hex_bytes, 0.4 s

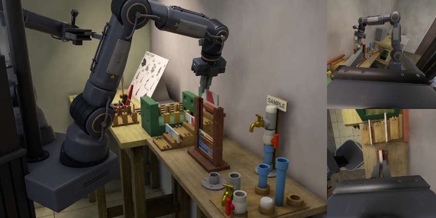R 141 315 1223, -12 94 32, 94 0 35, 7. L -310 136 1418, 63 7 -78, -77 -10 -63, 110. Base. Camera 592, -1 30 95, 100 3 0

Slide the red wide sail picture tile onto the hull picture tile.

7758009847F27E8816F07800800800800800800000800800800
